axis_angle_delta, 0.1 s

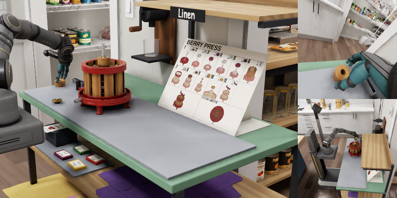R 483 423 46, -22 21 -95, 70 71 0, 62, tips 12 1 105, 17 76 106, 3 76 105. Base. Camera -350 -1388 558, 57 77 -30, 80 -60 0

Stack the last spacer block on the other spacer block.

position: -0.1 0.0 -1.6; gripper: 5.6; thumb: 0.0 0.4 0.0; index: 0.0 -0.3 0.0; middle: 0.1 -0.5 0.0
base: 0.0 0.0 0.0
